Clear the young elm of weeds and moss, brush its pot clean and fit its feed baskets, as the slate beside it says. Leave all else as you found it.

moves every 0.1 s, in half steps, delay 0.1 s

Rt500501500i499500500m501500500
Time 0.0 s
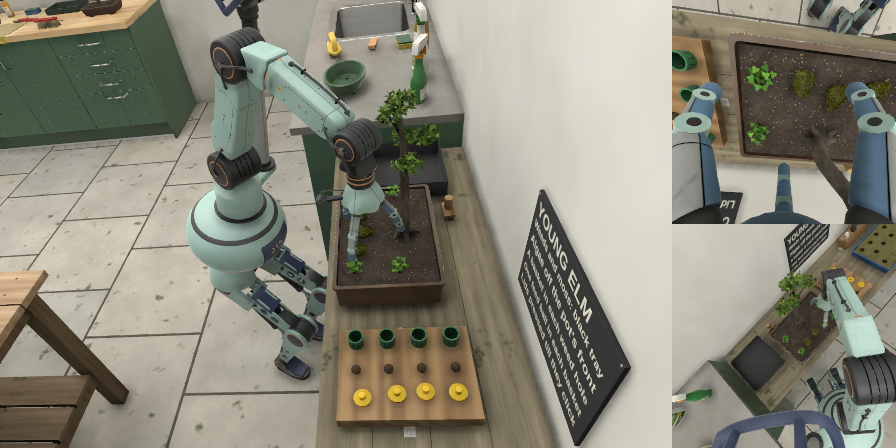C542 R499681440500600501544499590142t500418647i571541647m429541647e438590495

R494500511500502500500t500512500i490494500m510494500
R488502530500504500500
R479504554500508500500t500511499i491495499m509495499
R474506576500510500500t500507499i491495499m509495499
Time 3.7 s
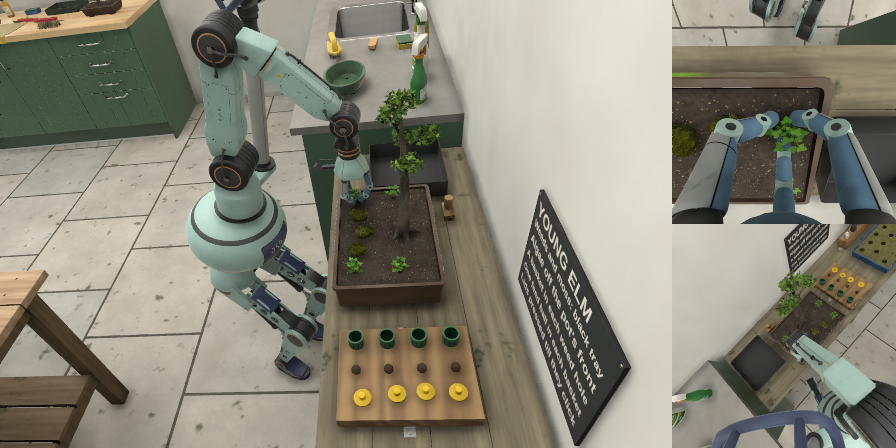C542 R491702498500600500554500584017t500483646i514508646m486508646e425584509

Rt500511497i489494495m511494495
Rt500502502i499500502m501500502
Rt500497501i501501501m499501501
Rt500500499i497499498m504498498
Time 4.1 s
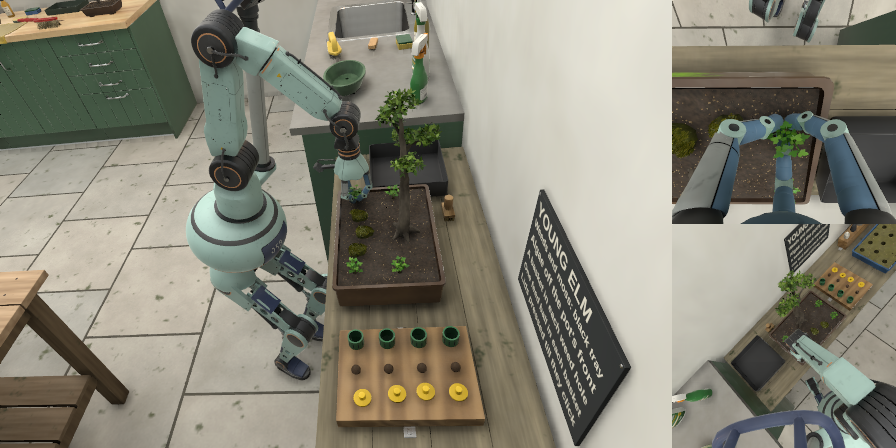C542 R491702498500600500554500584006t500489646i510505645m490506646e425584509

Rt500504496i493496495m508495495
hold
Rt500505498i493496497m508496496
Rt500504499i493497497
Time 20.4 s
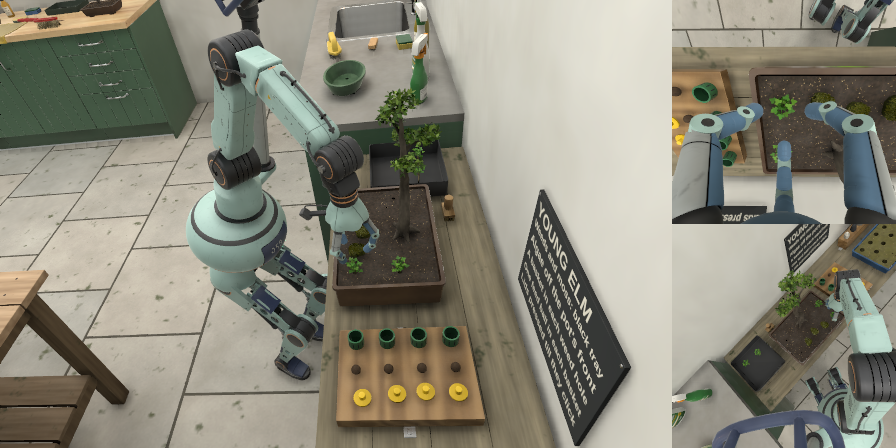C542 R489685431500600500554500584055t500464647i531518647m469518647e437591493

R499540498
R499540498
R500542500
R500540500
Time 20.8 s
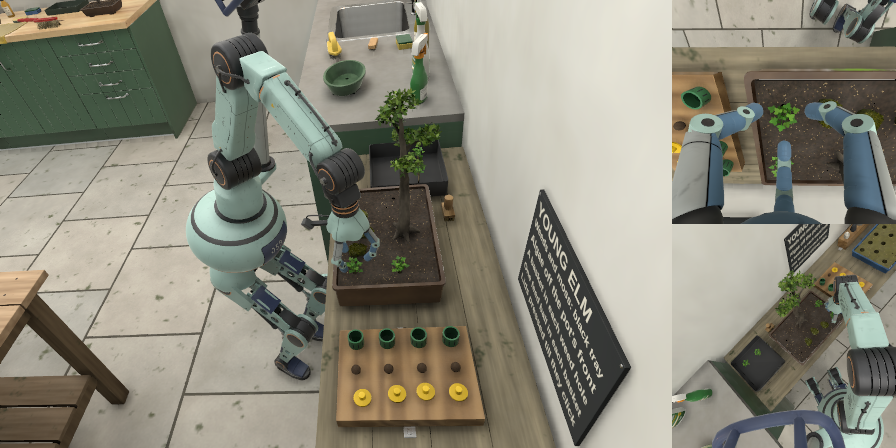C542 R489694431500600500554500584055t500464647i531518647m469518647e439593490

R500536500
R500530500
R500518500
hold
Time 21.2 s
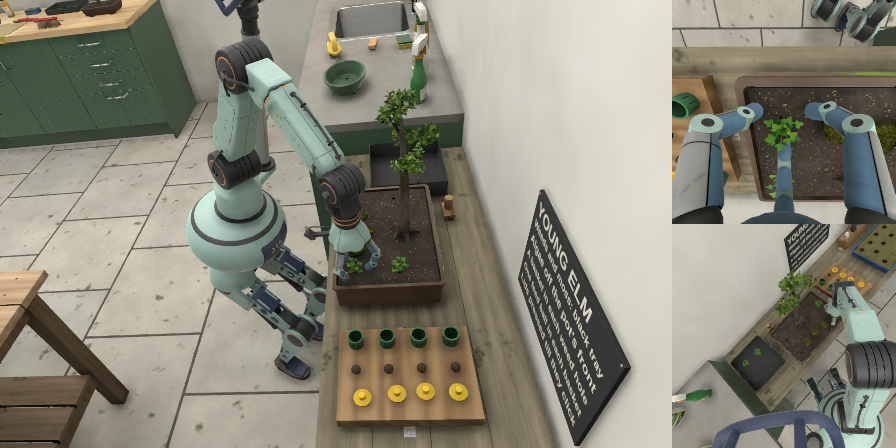C542 R489702431500600500554500584055t500464647i531518647m469518647e441594488

hold
Rt500507500i494497500m505497500
Rt500513500i489494500m510494500
Rt500513500i489494500m510494500
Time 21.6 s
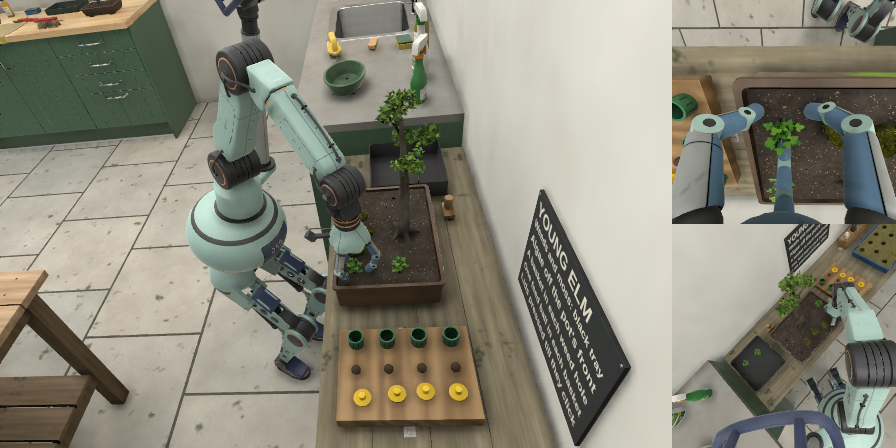C542 R489702431500600500554501584045t500470647i527515647m473516647e441594488

Rt500513500i489493500m510493500
Rt500503500i488493500m511493500
Rt500497500i490494500m511494500
Rt500505498i495497497m504498498
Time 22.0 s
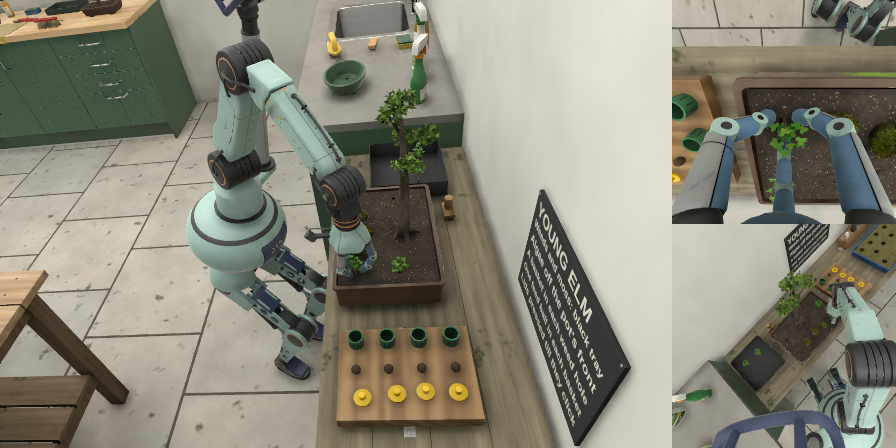C542 R489702431500600500554501584020t500478647i514508648m485508647e441594488

Rt500512497i493496495m506497496
Rt500515495i492495493m507496494
Ri493496496
Rt500505498m505497497
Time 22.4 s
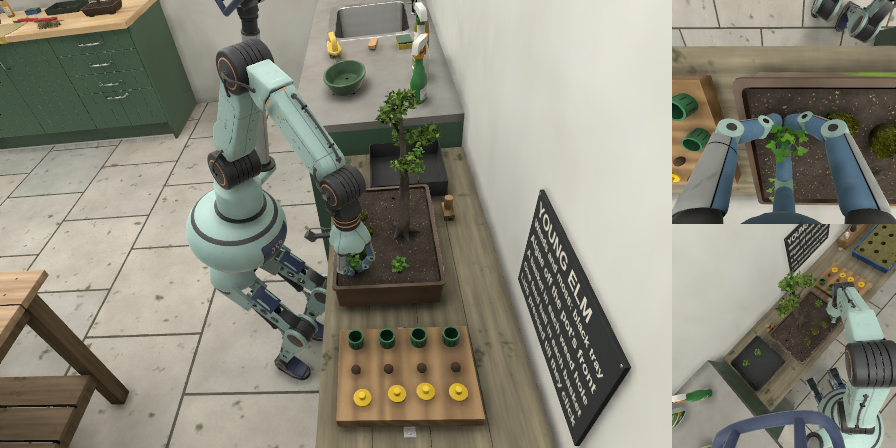C542 R489702431500600500554501584004t500491643i508504643m490506643e441594488

Rt500502500i495498498m505497498
hold
R500496500
R500480500i494498497
R500460500m505498497
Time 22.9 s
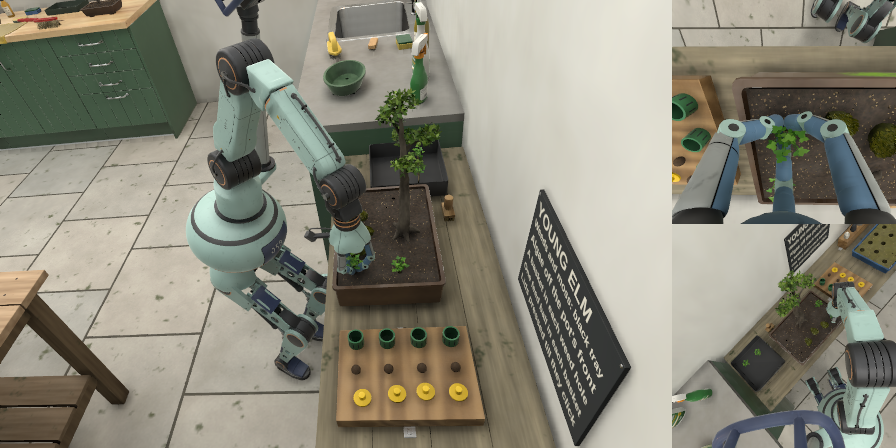C542 R489701431500600500554500584004t500491644i508504643m491505644e440594489

R500448500
R501444502
R502452514501500497500m505499498
R504464531501500493500i494499497
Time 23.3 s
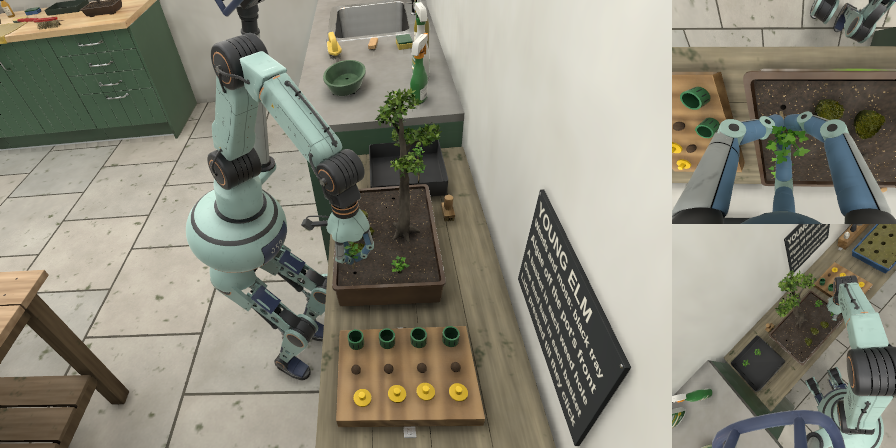C542 R489690431500600499554500584003t500491644i508504643m491505643e437591493

R503480558500500491500
R504494584500500491500
R504500604501500493500
R504500617
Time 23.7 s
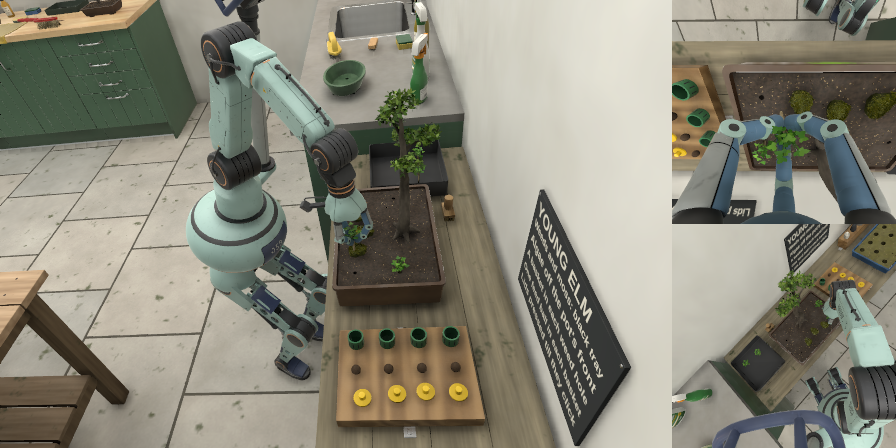C542 R490686446506600499554497584003t500491644i508504643m491505643e429586504

R504500622m506499497
R506500625
R514502624
R524502621m506499498
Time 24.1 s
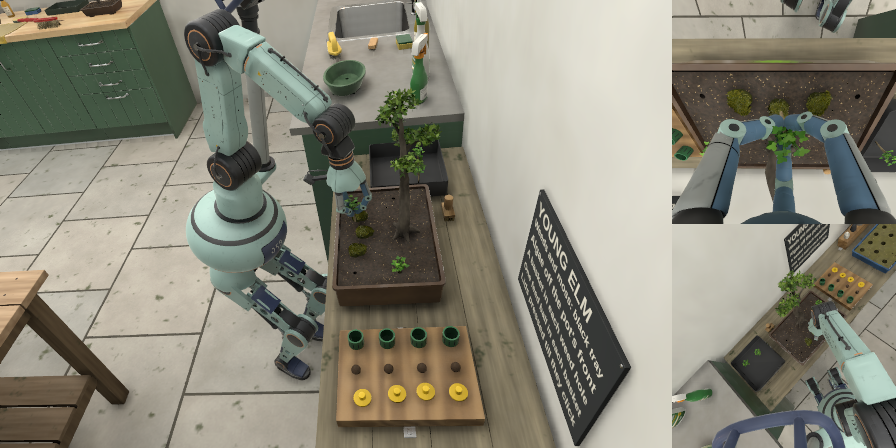C542 R491686473507600499554497584003t500491644i508504643m491506643e419583511

R536504620
R546504618503500501500i493499497
R557504612504500503500
R564506609m506499497
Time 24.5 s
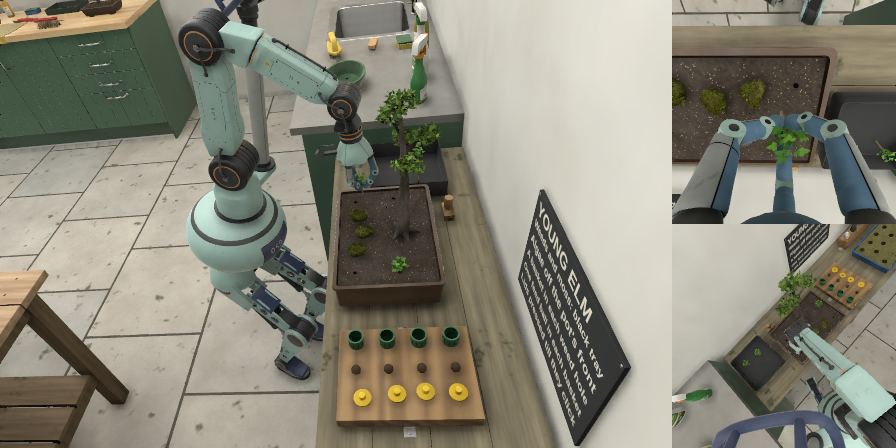C542 R499687499506600499554498584003t500491644i508504643m491506644e421584509

R568508607502500504500i493499497
R572506607
R571506604503500501500
R571508604504500503500
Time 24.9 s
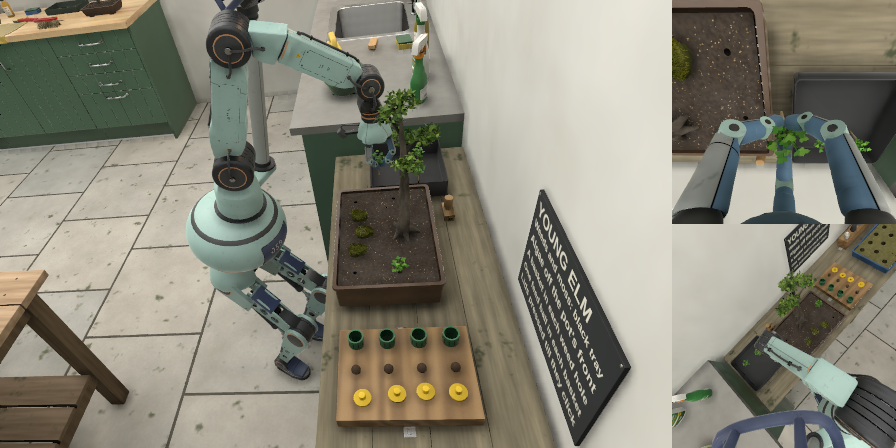C542 R514688523503600499554499584003t500491644i508505643m491506643e437588512

R571508604
R570510602501500502500
R559520589501500502500t500501500
R549536572
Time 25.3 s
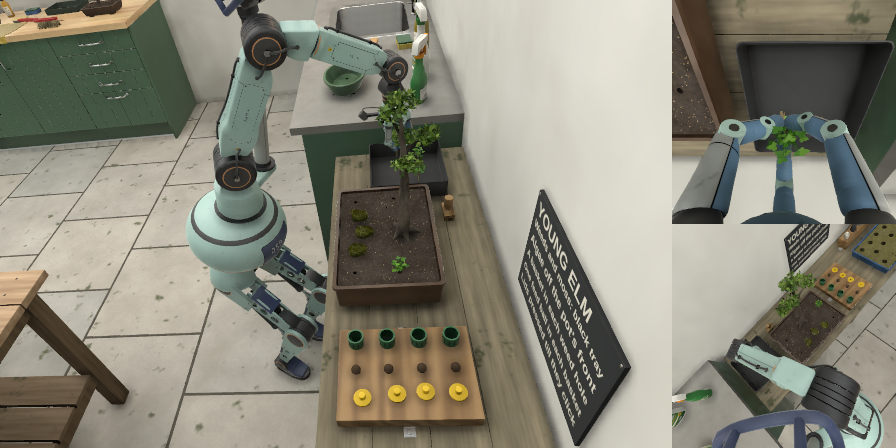C542 R529690545501600499554500584003t500491644i508505643m491506643e454595520

R532562545
R517582523502500499500
R506584508
R501578502i492499496m507500497
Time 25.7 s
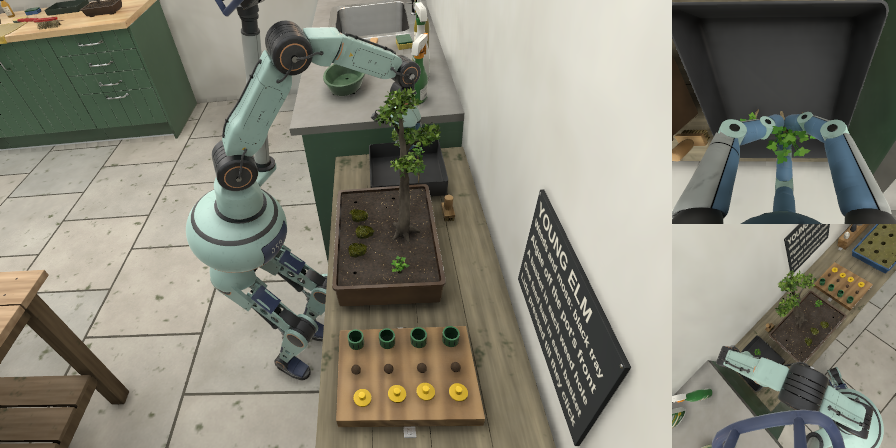C542 R535704554500600500554500584003t500491644i508505643m491506643e464603525

R500560500
R499546498i494499497m505499498
R499528498t500500499i498500499m502499499
R500514500t500499500i501500500m499500500
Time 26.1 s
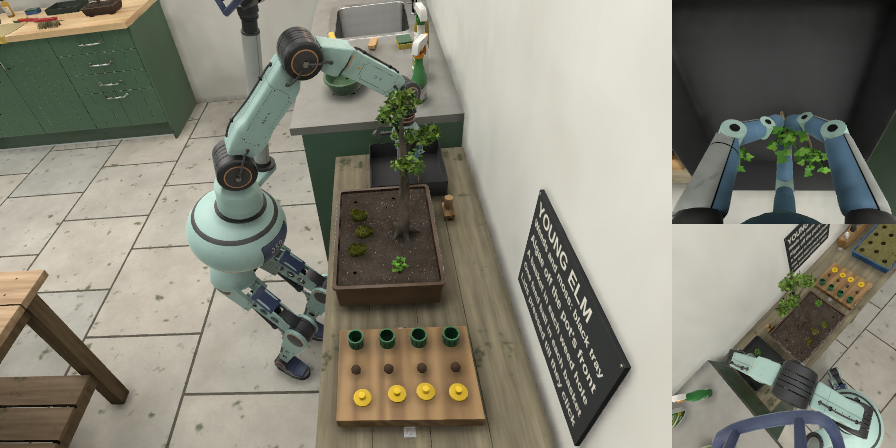C542 R535717554500600500554500584003t500491644i508505643m491506644e468606526

R500508500t500496500i503501500m497501500
R500508500t500499500i501501500m499501500
Rt500497500i502502500m498502500
Rt500488501i509506501m491505501
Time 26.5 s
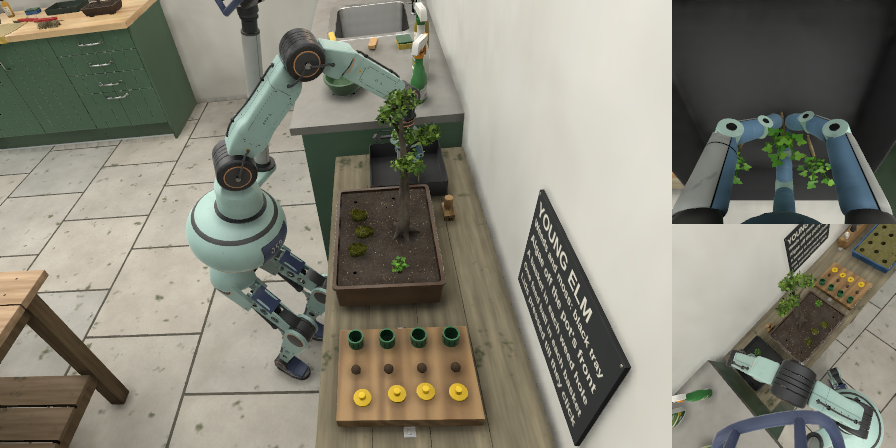C542 R535718553501600500554500584008t500489644i510506643m489507644e468606526

Rt500472502i521512503m479512503
Rt500476502i520511503m481510503
Rt500486501i515508502
hold
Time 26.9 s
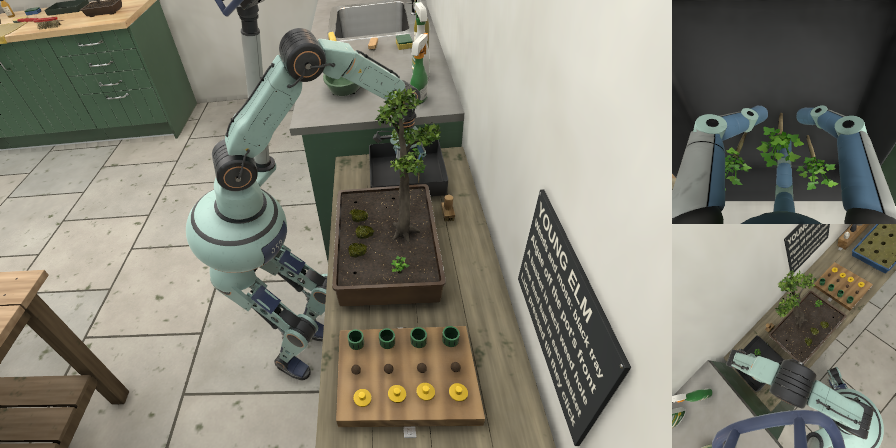C542 R535718554501600500554500584052t500464646i528516646m472517646e468606526

Rm497502500
Ri502501500m498501500
hold
hold
R500480500
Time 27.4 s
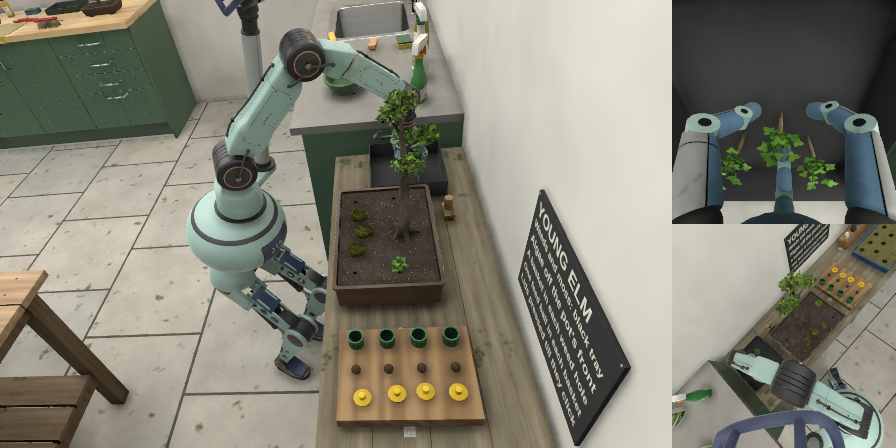C542 R535718554501600500554500584059t500462646i533519646m467519647e468606526

R500454500
R500428500
R499410498
R497406493
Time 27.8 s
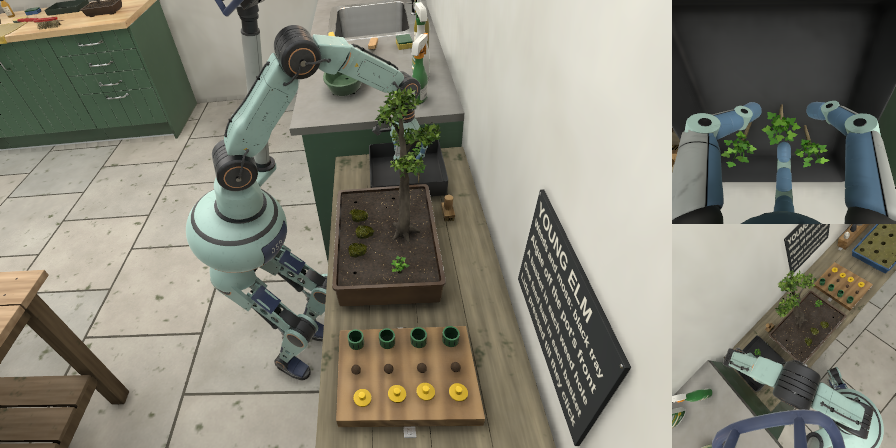C542 R535707554501600500554499584060t500462646i533519646m467519647e462601525

R491410485i499500500m501499500
R478432466t500504499i495497499m505497499
R463460444t500501500i500500501m501500500
R448480423499500498500t500504499i496498499m504498499
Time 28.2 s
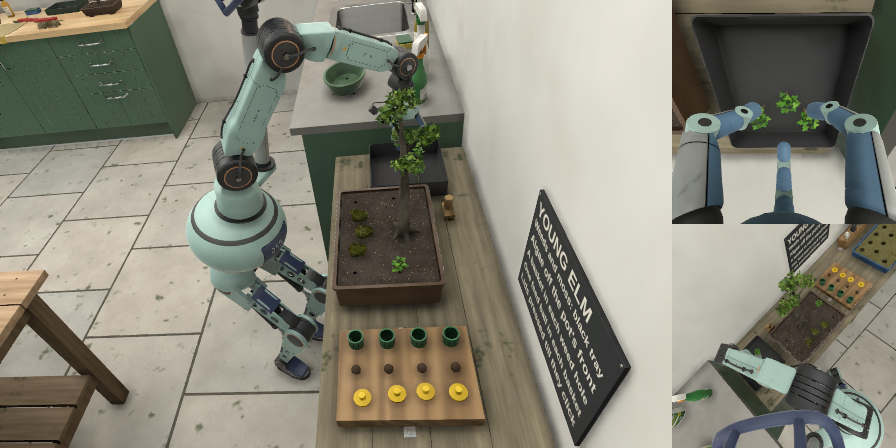C542 R531690548501600500554499584055t500464646i531518646m470518646e453595519

R436490406t500500501i501500501m499501501
R428492399499500498500m499500500
R430494398499500498500
R429494396t500499500
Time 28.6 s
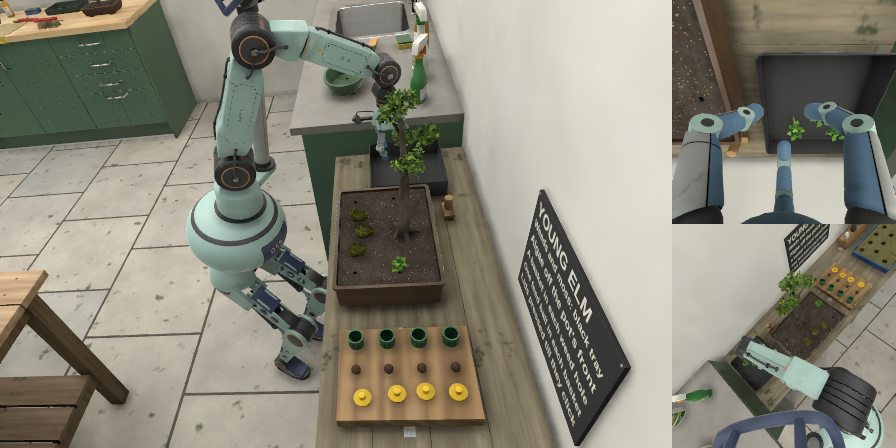C542 R517687527503600500554498584055t500465647i531518647m469518647e435587511

R430494398499500498500
R432494397
R433494394497502499500
R438496392497502499500
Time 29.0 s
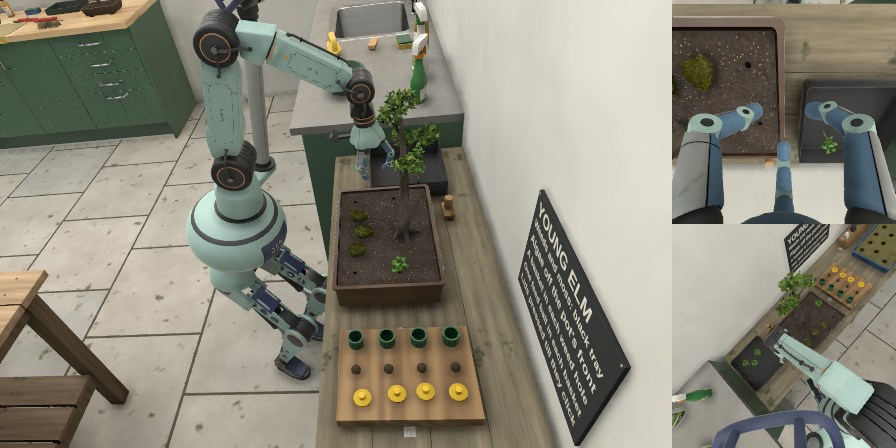C542 R502686505505600501554496584056t500464647i531518647m469518646e420583510

R446496389497500499500
R457496381
R467498378
R479500375
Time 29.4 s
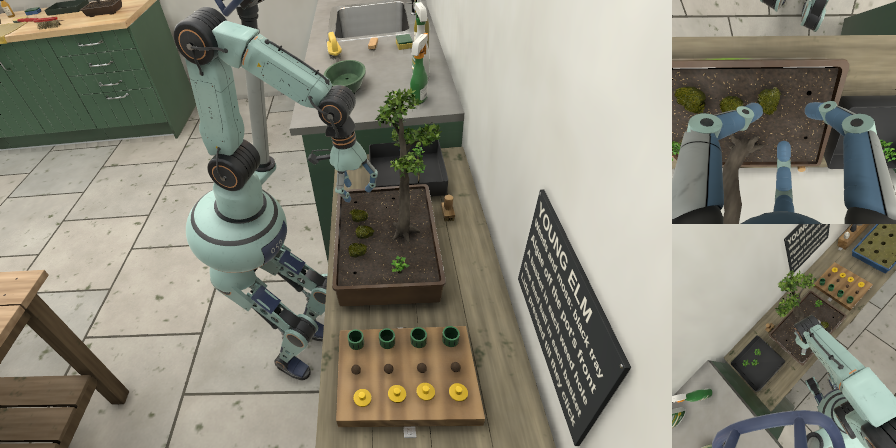C542 R491685480507600501554496584056t500464647i531518647m469518646e417583512

R492500375
R510500374499500498500
R527502375500500496500
R550502384502500490500
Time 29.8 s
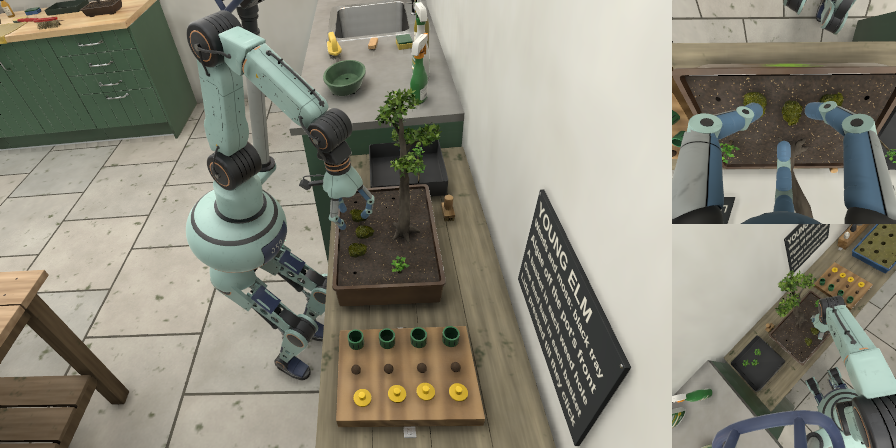C542 R490685453508600501554494584056t500464647i531518647m469518646e429586503

R569502402503500488500
R580502421505500487500
R583502437504500485500
R570502456505500487500
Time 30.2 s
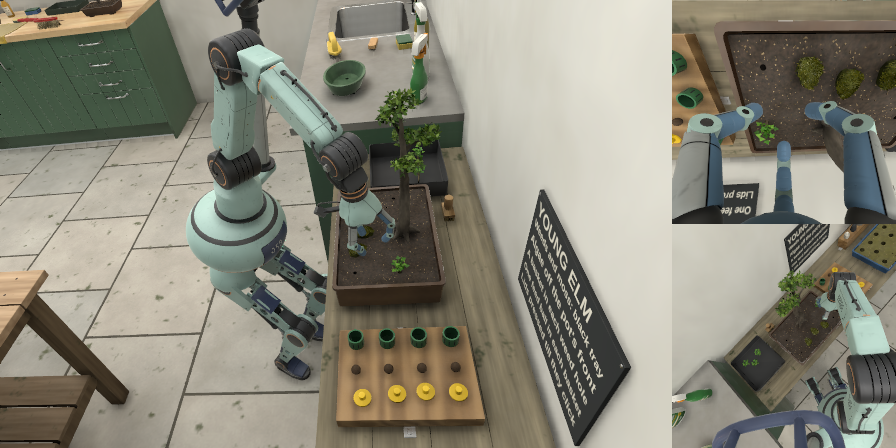C542 R505685434517598505553486584056t500464647i531518647m469518646e441593489

R552502474504500489500
R529502486
hold
R502500499
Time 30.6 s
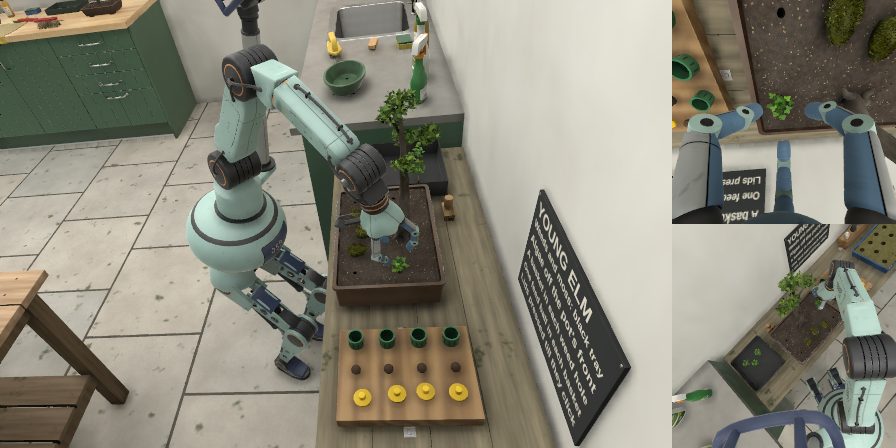C542 R514685429522597508552482583056t500464647i531518647m469518646e444597485

hold
R502504499
R504516500
R509530500499500498500
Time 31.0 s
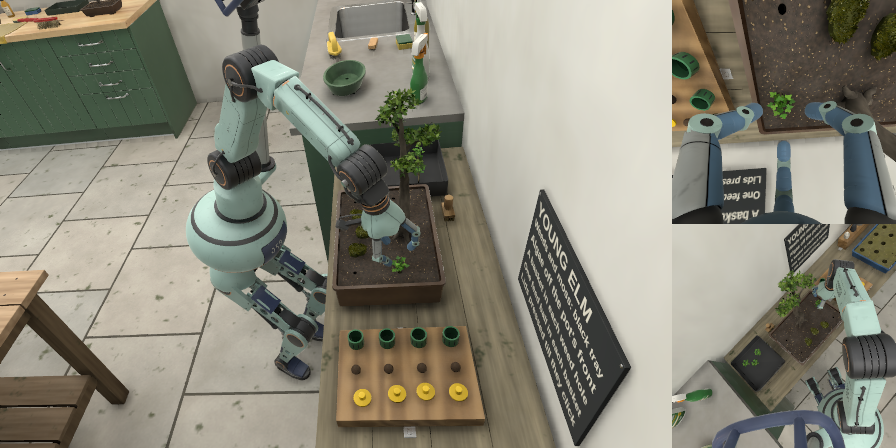C542 R514686429523597507552482583056t500464647i531518647m469518646e445597484

R509536500
R507540501
R503542501
R500540500
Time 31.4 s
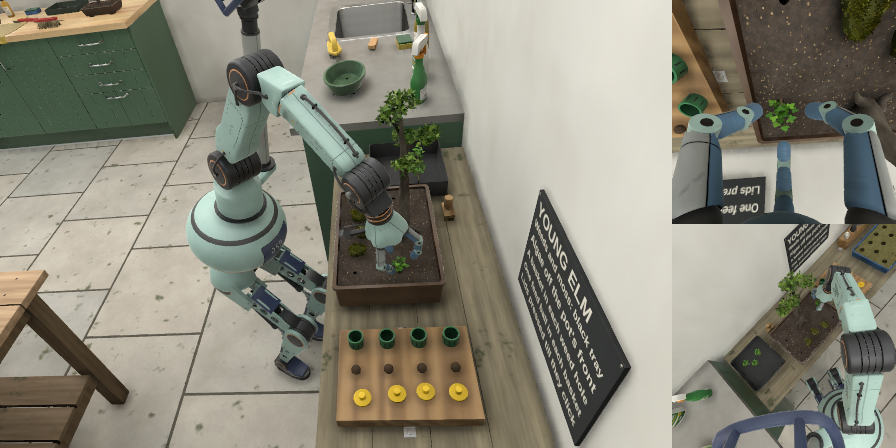C542 R516695429523597507552481583056t500464647i531518647m469518646e447599482

R500536500
R500530500
R500516500
hold
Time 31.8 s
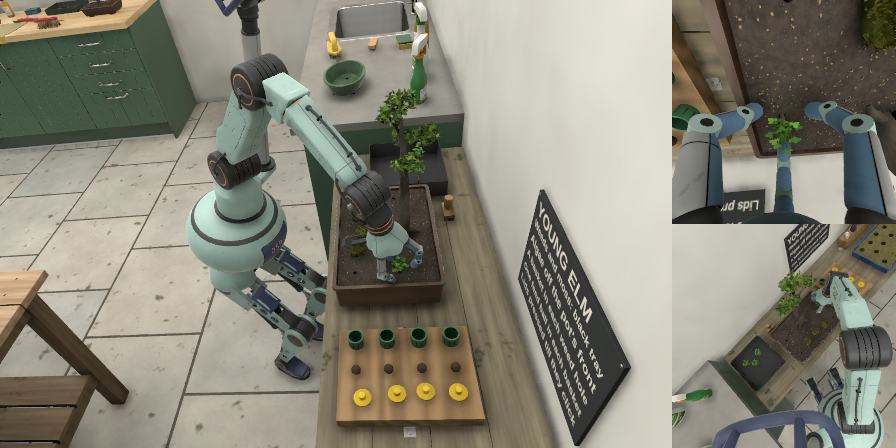C542 R516701428523597507552481583056t500464646i531518647m469518646e449601481

hold
Rt500505500i494497499m505498500
Rt500512500i489494499m510495500
Ri489494499m510494500
Rt500512500i490494500m498501500
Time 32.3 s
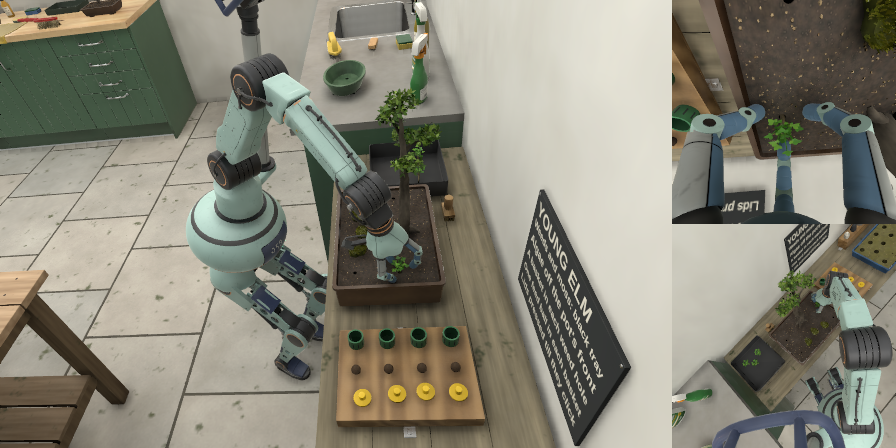C542 R516701429523597507552482583042t500472646i525514646m475515646e449601481

Rt500512500i490495500
Rt500512500i490495500
Rt500501499i498499499m506497499
Rt500502498i495497497m514492497
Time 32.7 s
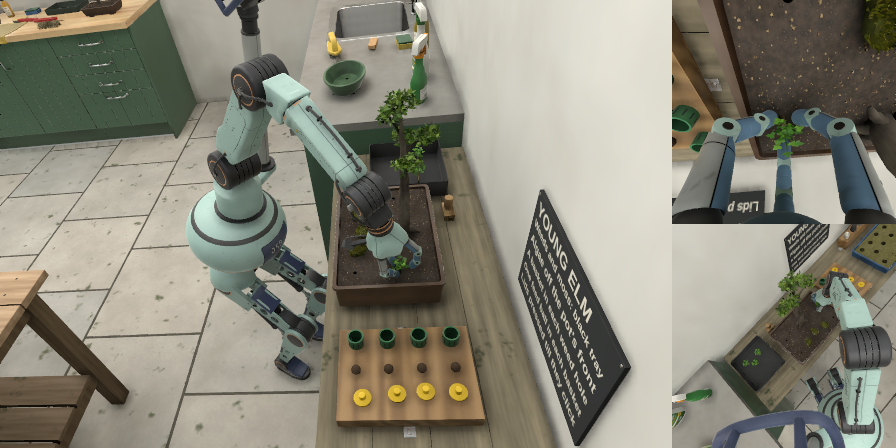C542 R516701429523597507552481583026t500486647i514508647m471517646e449601481

Rt500503500i497498500m508495500
Rt500503501i498499501m509495501
Rt500502501m507496501
Rm505497500
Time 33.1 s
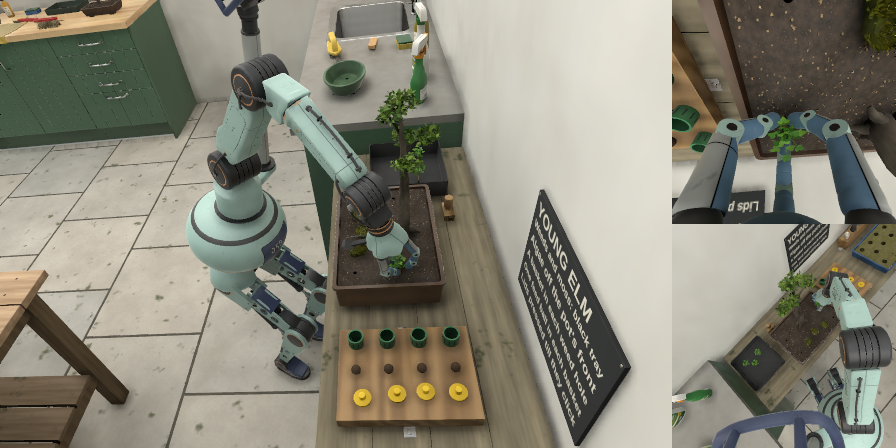C542 R516701429523597507552481583015t500487646i511507646m483510647e449601481

Rt500505499i495497498m503498498
Rt500501500i498499500m504498500
Rt500502499i498499499m503498499
Rt500504498i495497497m507496497
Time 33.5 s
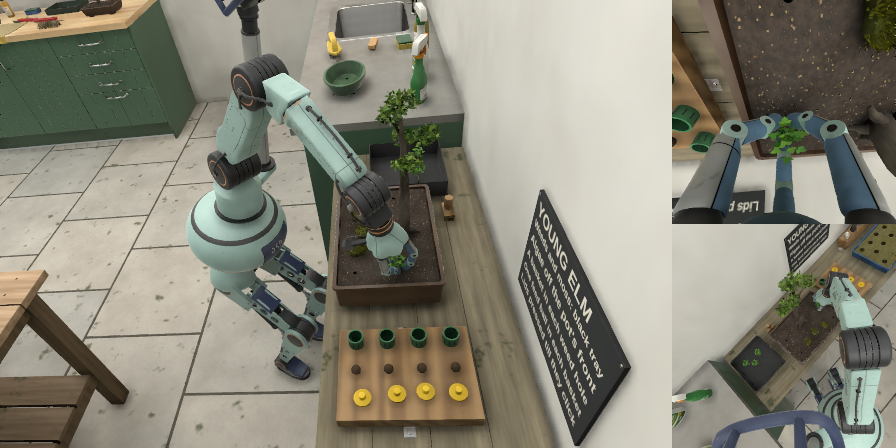C542 R516701429523597507552481583008t500490646i510506646m487507646e449601481

Rt500503498i495497497m505497497
Rt500503498i495497497
Rt500503498i495497497m504498498
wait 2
R500478500
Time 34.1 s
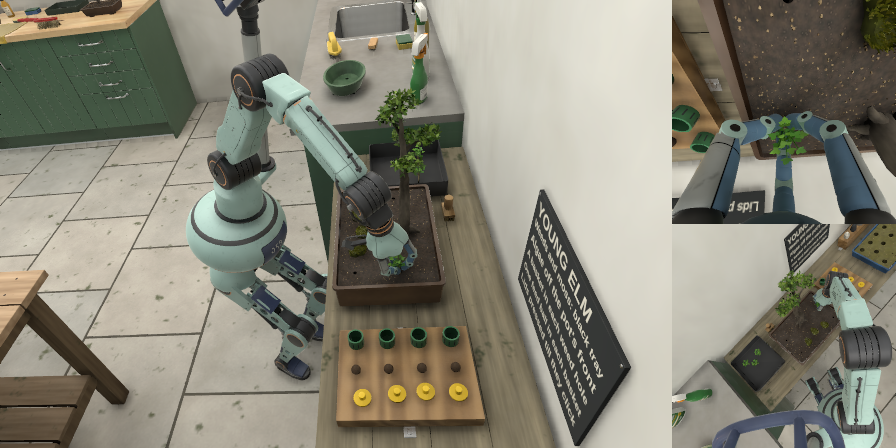C542 R516701429523597507552481583005t500491645i509505645m490506645e449601481

R500456500
R500442500m503499499
R497442504
R483456510499502503500t500503499
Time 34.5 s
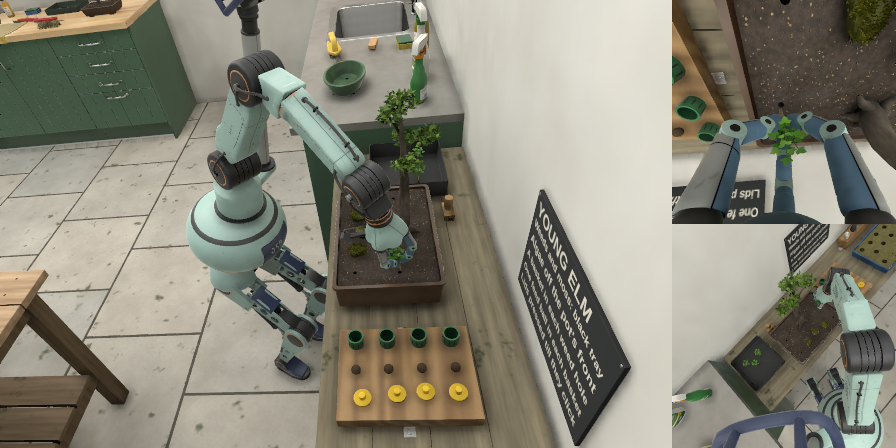C542 R516691429523597507552482583004t500491645i509505645m491505644e446598484

R462472518497502508500i496497498
R437486530496504511500
R417494543495506513500
R411498564494508516500t500503498i495496497
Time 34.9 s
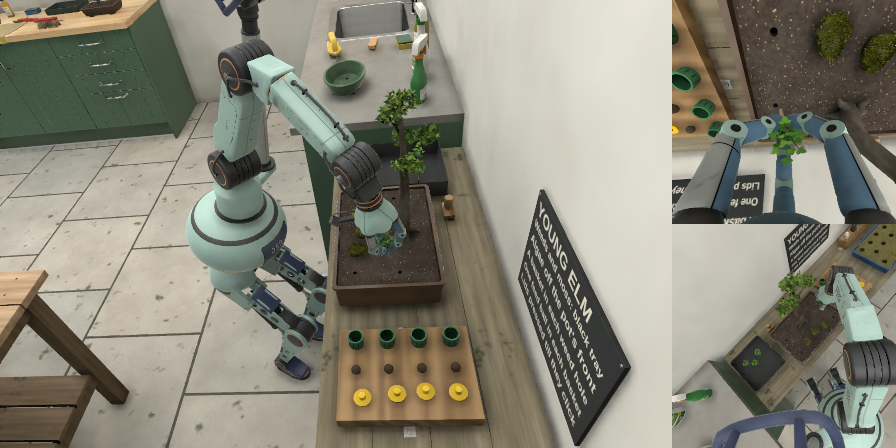C542 R505686434518598504555487582004t500491645i509505645m491505644e438591492

R414500585495510518500t500504498i494495497m504498499
R441500605497514512500t500505498i493495496m505497498
R469500618499516507500t500505497
R490500630503518505500
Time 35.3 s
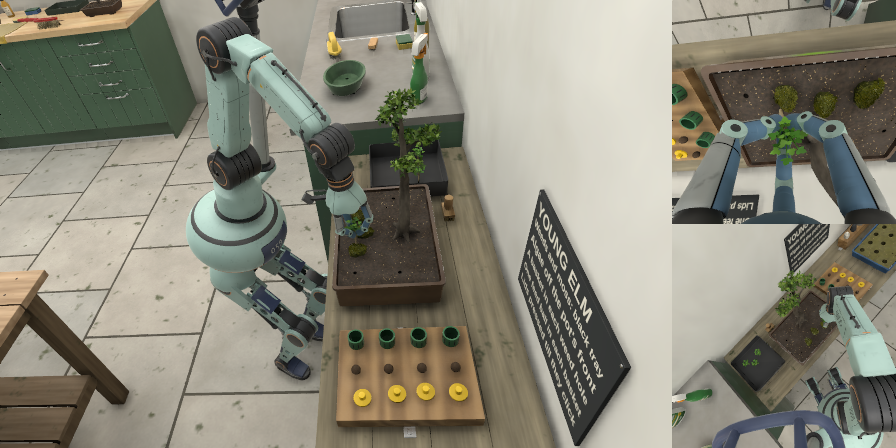C542 R489686454509600499564495577003t500491645i508505645m491505645e424584508

R508500631504518503500t500505497i493495495
R523502629503518501500
R532504631503518501500
R546506626504518503500
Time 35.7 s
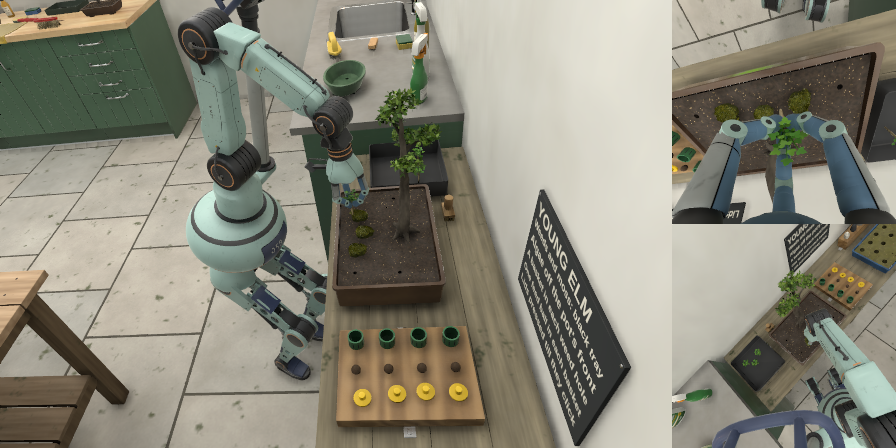C542 R492686481507600498574496568003t500492644i508504644m491505645e416583512

R558506623504516503500
R568508616504516503500
R574508611504516503500
R581508612504516503500
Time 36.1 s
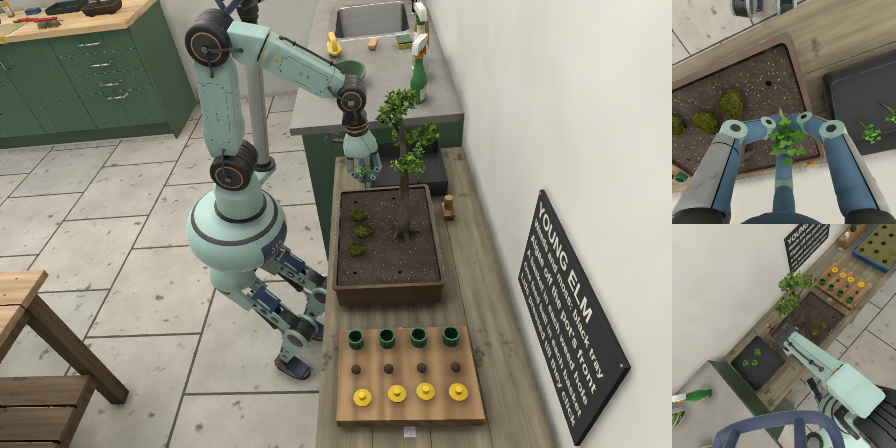C542 R504688507504600498582498558003t500492644i508504644m491505645e427585509

R578510609504516503500
R571520599504514503500
R560534585504512503500
R542558557
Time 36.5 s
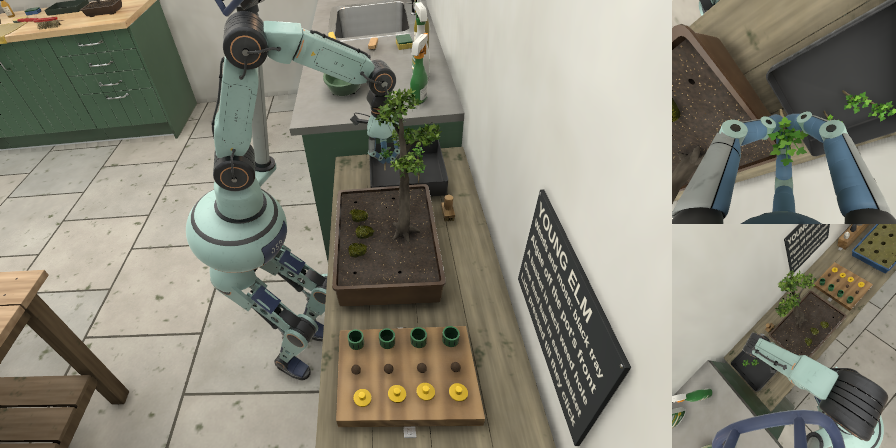C542 R519691529500600498588501548003t500492644i508504644m491505645e445591514

R525580535504504500500
R511590515i494494496
R504584503
R500568500
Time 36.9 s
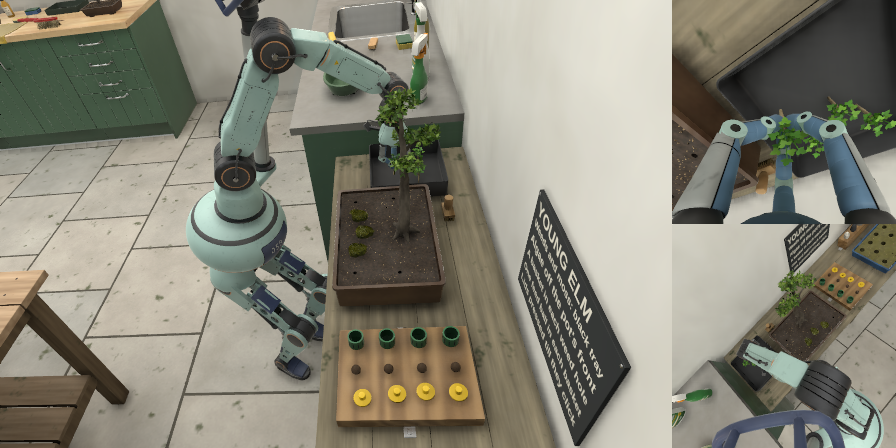C542 R524708536499600500589501546003t500492644i508504644m491505645e456597517

R500546500t500504498i495496497m503499498
R500528500t500501499i498499499m501499499
R500516500t500499500i501501500m499501500
R500510500t500497500i503502500m497502500
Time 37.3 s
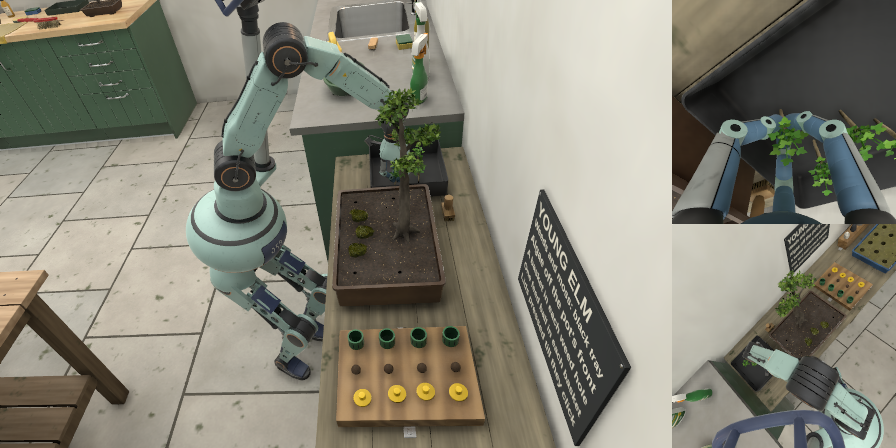C542 R524717536500600500589500546003t500491644i509504644m491505644e460599518

R500508500t500499500i501501500m499501500
Rt500497500i502501500m498501500
Rt500489501i509505501m491505501
Rt500472501i520512502m480512502
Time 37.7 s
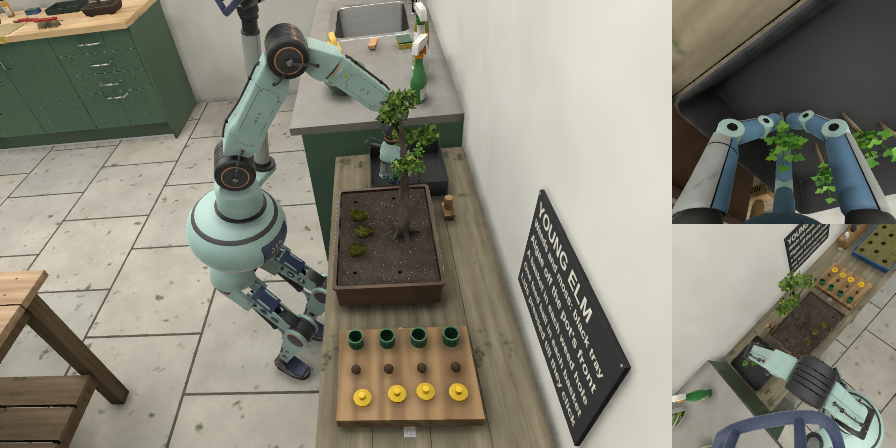C542 R524718535500600500589500546009t500488645i511505644m489506644e460599518

Rt500474501i520512502m480511502
Rt500484501i515509501m486508501
Rt500496500m493504500
Rm497502500
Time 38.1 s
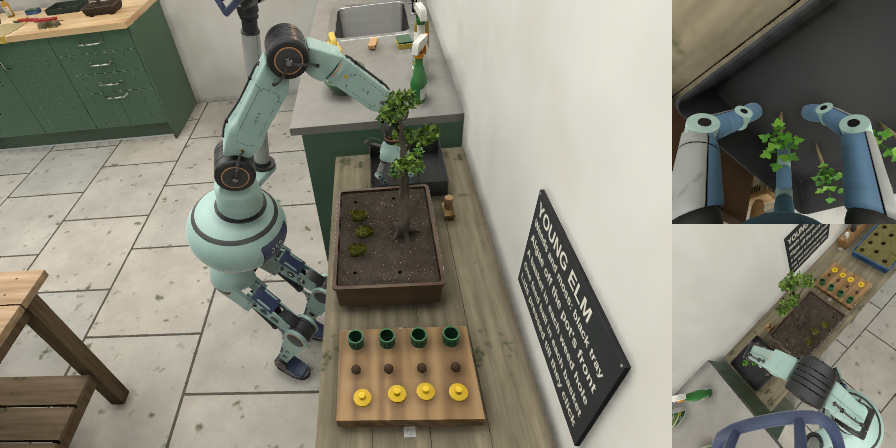C542 R524718536500600500589500546057t500461646i531517646m469518646e460599518

Rt500501500
Ri501501500
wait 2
R500480500
R500458500
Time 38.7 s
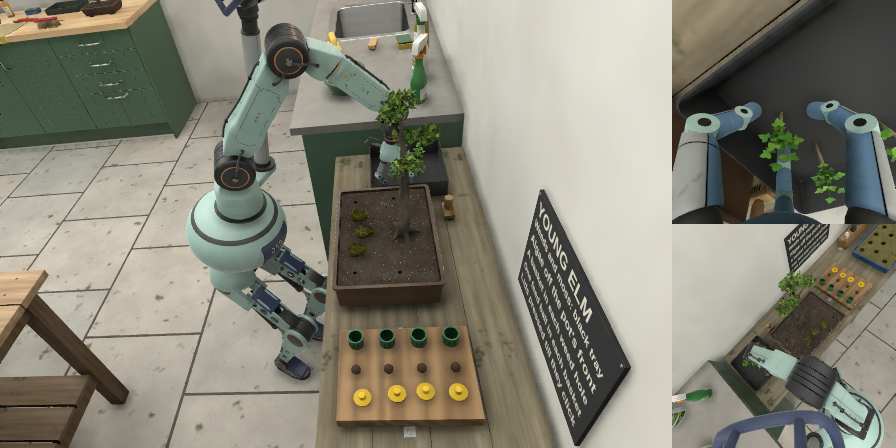C542 R524717535500600500589500546059t500462646i533519646m468519646e459599518

R500434500
R500418500
R498410496
R495412489i499500500
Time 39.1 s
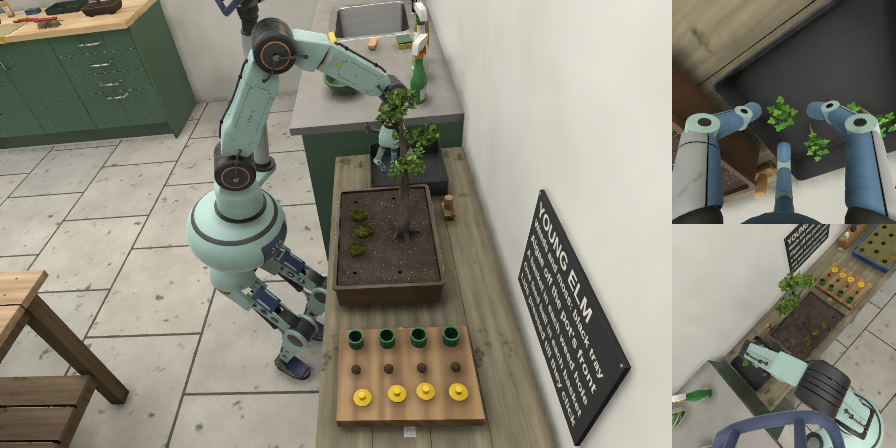C542 R524700535500600500589500546060t500462646i533519646m468519646e451594516

R483434473498500501500t500504499i495497499m505497499
R472456454t500499500i500500501m500500501
R459480431t500503499i496498499m504498499
R448494412t500499501i501501501m499501501
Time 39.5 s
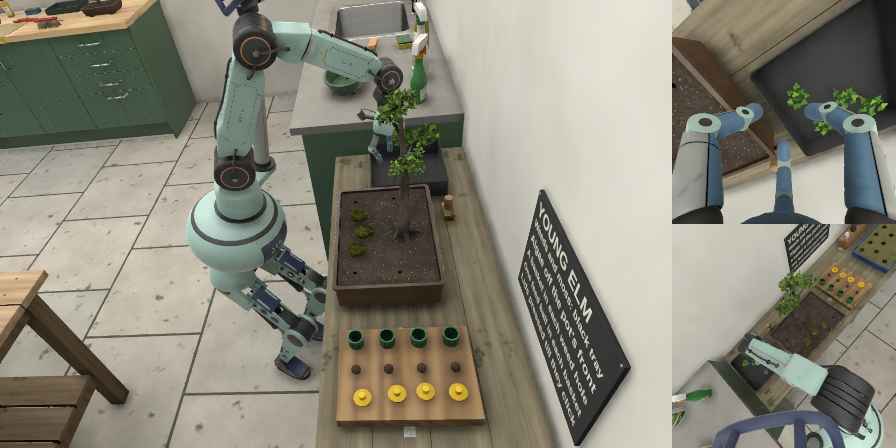C542 R518689525500600500589500546056t500464646i531518647m469518646e441589512

R442502404
R441504402
R438504396i501500500m499500500
R436502397
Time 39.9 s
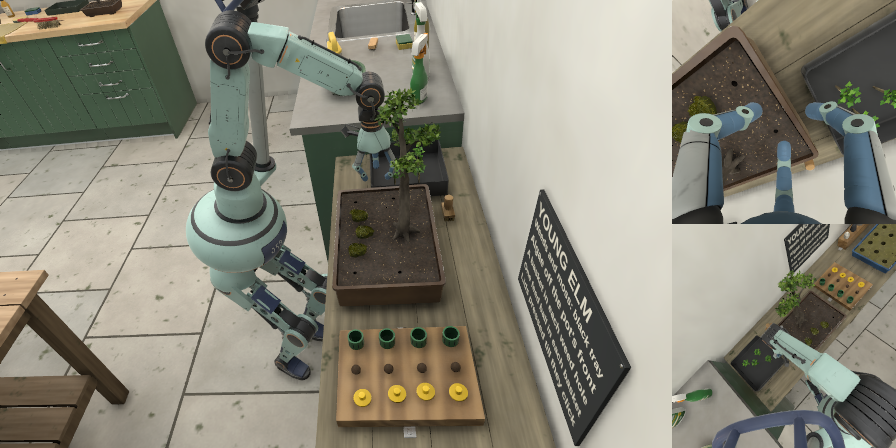C542 R505690504500600500589499546057t500463647i531518647m469518647e428585509

R443502407
R451502419
R463502440
R473502457
